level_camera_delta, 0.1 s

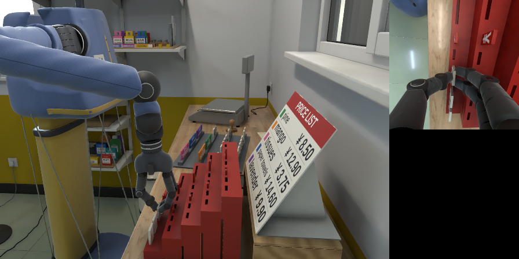R -111 510 863, 7 100 0, 100 -7 -7, 0, tips 0 -12 176, 15 10 177, -15 9 178. Base. Camera 586, 0 30 95, 100 1 0

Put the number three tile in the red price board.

R500501500t500508497i500493498m500492497 B500500500
